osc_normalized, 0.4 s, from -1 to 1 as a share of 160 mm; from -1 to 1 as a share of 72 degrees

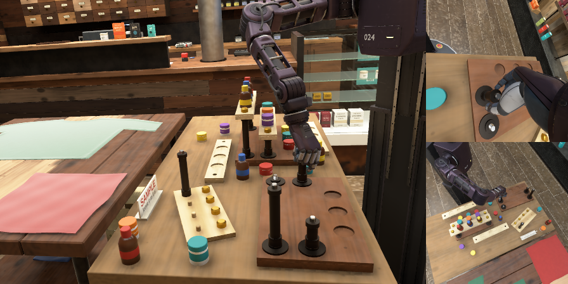R 410 -6 83, 1 -32 -95, -2 95 -32, 21, tips 12 16 105, 13 62 105, 5 36 62, -8 34 55, -18 33 49. Base. Camera 1058 610 477, -48 -81 -34, -84 54 -7

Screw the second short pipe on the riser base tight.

[-0.005, -0.009, -0.004, -0.002, 0.001, 0.623, 0.49, 0.000, 0.000, 0.000, 0.000, 0.000, 0.000, 0.000, 0.000, 0.000, 0.000, 0.000, 0.000, 0.000, 0.000, 0.000, 0.000, 0.000, 0.000]
